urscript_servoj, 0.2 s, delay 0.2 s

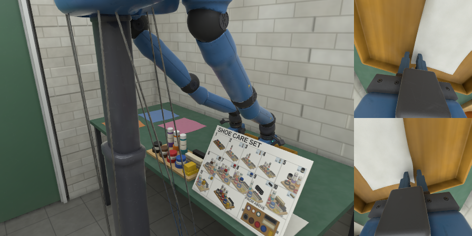R joints -13 37 27 -3 -52 -76, 622 -99 26, 19 0 -98, 98 1 19, 21. L joints -13 36 28 -3 -53 -75, 623 105 26, 20 0 -98, -98 -1 -20, 21. Torso joints 826. Base. Camera -452 -789 680, 55 76 -33, 80 -60 -3
servoj([-0.2290, 0.6384, 0.4649, -0.0526, -0.9162, -1.3213]) # right
rq_move(198) # right
servoj([-0.2188, 0.6308, 0.4804, -0.0554, -0.9200, -1.3118]) # left
rq_move(198) # left
set_torso([0.826])
set_base([0.000, 0.000, 0.0000])

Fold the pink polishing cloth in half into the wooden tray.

servoj([-0.2264, 0.6607, 0.4182, -0.0615, -0.8598, -1.3171]) # right
servoj([-0.2161, 0.6489, 0.4411, -0.0606, -0.8657, -1.3081]) # left
set_base([0.000, 0.000, -0.0002])
